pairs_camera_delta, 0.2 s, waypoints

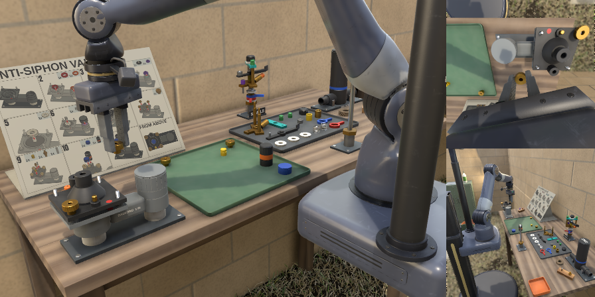R -197 -12 801, 4 92 38, -58 34 -74, 23. Base. Camera 443, -4 -93 -37

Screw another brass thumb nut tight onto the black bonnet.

position x=-24 y=+7 z=-18 rotation rx=-0.8 ry=-17.8 rz=-7.2 grip=-10 | base forward=+0 left=+0 turn_left=+0.0
